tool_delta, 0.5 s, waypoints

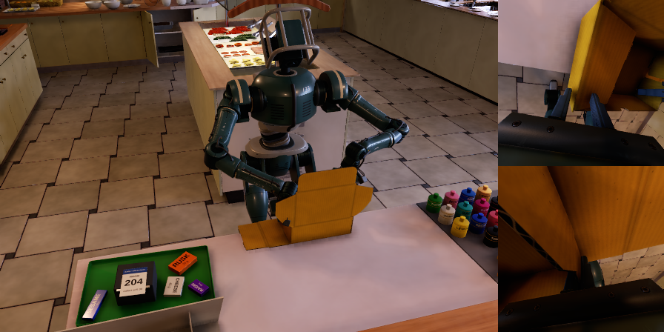R 108 1005 1318, -10 89 44, -98 -1 -21, 2. L 337 946 1373, -27 96 -7, -93 -28 -23, 35. Base. Camera 1790, -1 50 87, 100 2 0

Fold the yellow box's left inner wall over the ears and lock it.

R501501509499497501498 L500498537534500500514 B500500500
